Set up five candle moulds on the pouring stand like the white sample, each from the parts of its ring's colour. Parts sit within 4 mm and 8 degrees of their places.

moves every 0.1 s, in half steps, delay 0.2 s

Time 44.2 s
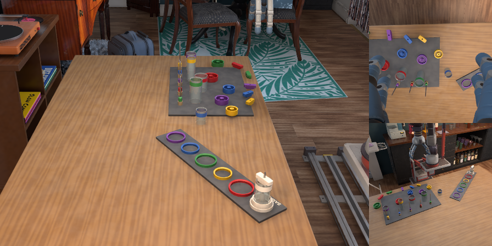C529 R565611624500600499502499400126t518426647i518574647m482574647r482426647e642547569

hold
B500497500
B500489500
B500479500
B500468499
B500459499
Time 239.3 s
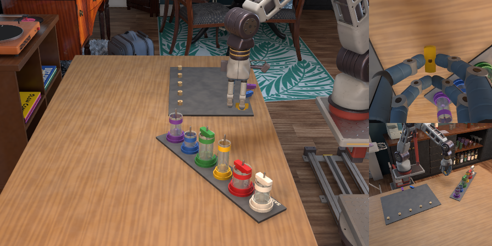C529 R544659571501600500482500402011t518486646i518514646m482507646r482496646e618557618

R480480438498538499500
R480480438498536499500
R480478435499536502500
R479480430499538502500
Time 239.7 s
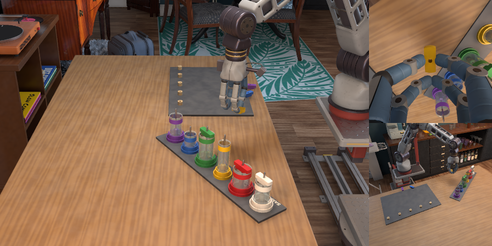C529 R540654558502600500455501411011t518486646i518514646m482507646r482496646e614561611

R477480426500538500500
R475480422500536500500
R475480416500534500500
R477488420498530499500
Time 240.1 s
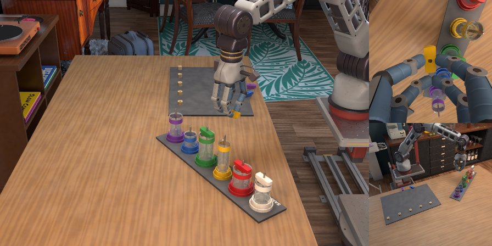C529 R535649540501600500430501429011t518486646i518514646m482507646r482496646e607571600

R478500429498524499500
R483510451500516500500
R493520477500508500500
R498518496499502502500
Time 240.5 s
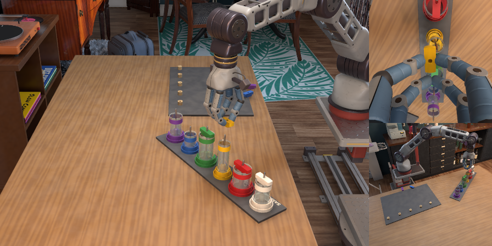C529 R530649525502600500418502443011t518486646i518514646m482507646r482496646e600584589

hold
hold
hold
hold
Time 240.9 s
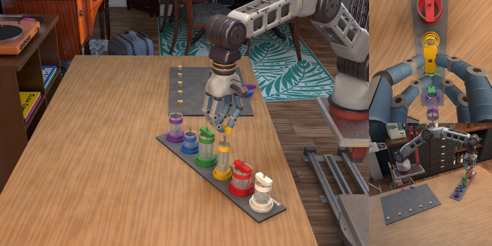C529 R530651525502600499417501444011t518486646i518514646m482507646r482496646e599584589

R500504500
R501508498502500501500
R501510498
R500510500503500500500
R499512502503500500500
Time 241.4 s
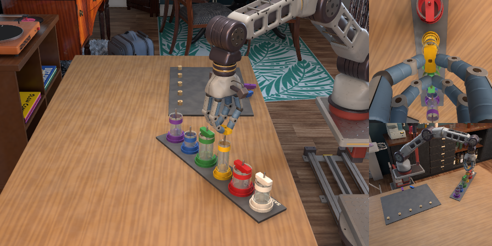C529 R530652525501600500417501444011t518486646i518514646m482507646r482496646e600584589

R500512500
R500510500
R500512500
R500512500
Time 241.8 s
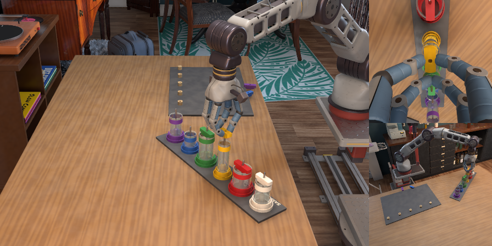C529 R530655525501600501417502444011t518486646i518514646m482507646r482496646e599585588

R500510500
R500510500
R500510500
R500512500
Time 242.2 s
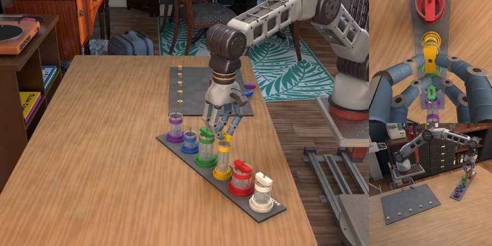C529 R530657525501600501417502444011t518486646i518514646m482507646r482496646e599585588

R500512500
R500512500
R500510500
R500508500
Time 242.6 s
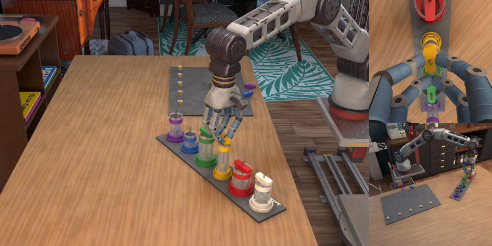C529 R530659525501600501417502444011t518486646i518514646m482507646r482496646e599585588

hold
hold
Rt500504498i500493497m500493497r500507497
R500502500t500499500i500499500m500499500r500501500
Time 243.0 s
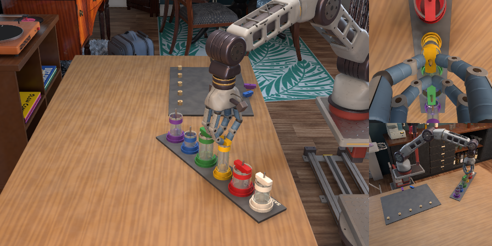C529 R530660525501600501417502444011t518487646i518514646m482507646r482496646e599586588

R500500500i500501500m500501500r500499500
R500498500t500499500
Ri500501500m500501500r500499500
R500494500t500499500i500501500
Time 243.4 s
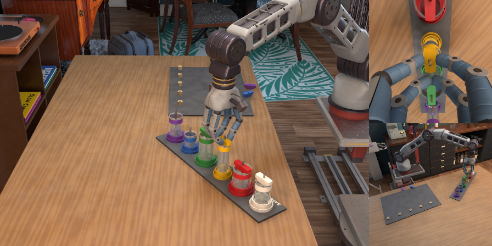C529 R530660525501600501417502444014t518485646i518515647m482509647r482494647e599586588

R500480500t500495500i500505500m500505500r500495500
R501462506500502500500t500492500i500508500m500512500r500488500
R506448528500510500500t500489500i500511500m500515500r500482500
R515444555500518500500t500489500i500512500m500515500r500482500
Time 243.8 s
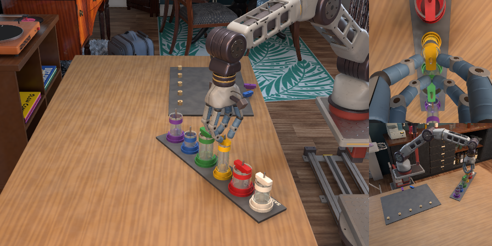C529 R530657525501600501417502444020t518482646i518518647m482511647r482492647e599585588

R523460580500524500500i500508500m500510500r500487500
R527482595500528500500t500497500i500504500
R529498602500530500500t500501500i500499500
R528508599500530500500i500499500
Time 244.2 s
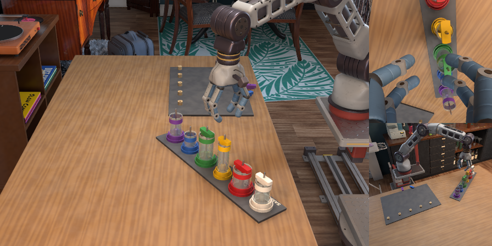C529 R534648538501600501410501456044t518470646i518530647m482527647r482473647e604575596

R527514598502532501500r500499500
R527518595502534501500
R525518591500536500500
R524520588500536500500
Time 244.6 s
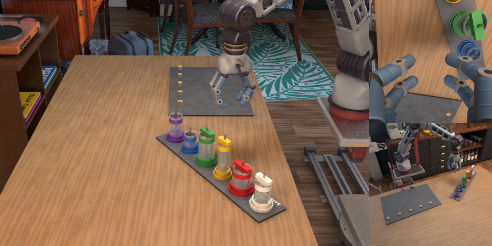C529 R540650560500600501402500479042t518471646i518529647m482529647r482471647e613562610

R523520587500536500500
R524522585500534500500
R524524585500534500500
R524524585500536500500
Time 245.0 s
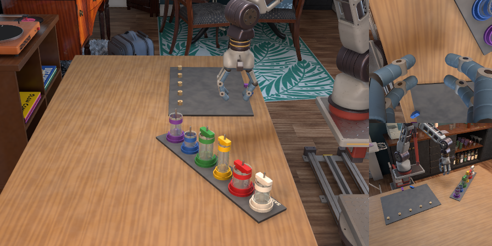C529 R546655582500600500400500509042t518471646i518529647m482529647r482471647e622554623

R522524584501536498500
R524524585503536500500
R524526585502536501500
R524528588500534500500
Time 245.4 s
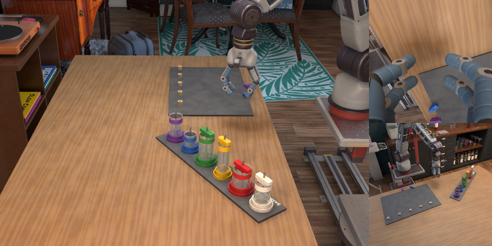C529 R550659598501600500405501532042t518471646i518529647m482529647r482471647e626551629

R524530588500534500500
R526530590500534500500
R526530592500532500500
R525532597502532501500
